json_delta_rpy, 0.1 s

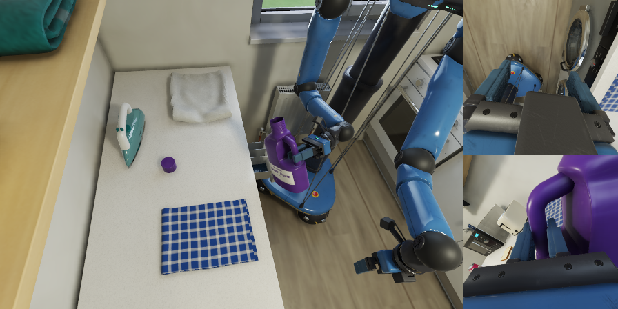R 499 -46 187, 90 -43 -9, -40 -72 -57, 24. L 679 317 185, 0 0 -100, 61 -79 0, 94. Camera 1021 21 907, -46 -29 -84, -59 80 5

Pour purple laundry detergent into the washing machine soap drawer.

{"right": {"position": {"x": 8.3, "y": -9.4, "z": 12.3}, "rotation": {"roll": -3.9, "pitch": 1.4, "yaw": -1.9}, "grip": 0.02}}
